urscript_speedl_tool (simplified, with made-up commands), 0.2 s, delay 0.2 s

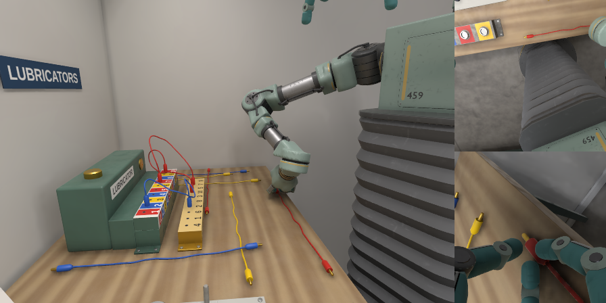R 176 358 906, -5 64 77, 5 77 -64, 14, tips 0 -17 146, 13 7 145, -12 7 145. L 196 -134 490, 0 100 0, -41 0 91, 142, tips 0 82 147, 71 -41 147, -71 -41 147. Base. Camera 384, -1 23 97, 100 3 0

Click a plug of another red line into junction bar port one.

right: speedl(in_tool([0.000, 0.000, 0.000, 0.00, 0.00, 0.00]), a=5)
right: rq_move(214)
right: set_thumb([0.000, 0.000, 0.000])
right: set_index([0.000, 0.000, 0.000])
right: set_middle([0.000, 0.000, 0.000])
left: speedl(in_tool([0.000, 0.000, 0.000, 0.00, 0.00, 0.00]), a=5)
left: rq_move(0)
left: set_thumb([0.000, 0.000, 0.000])
left: set_index([0.000, 0.000, 0.000])
left: set_middle([0.000, 0.000, 0.000])
set_base([0.000, 0.000, 0.00])
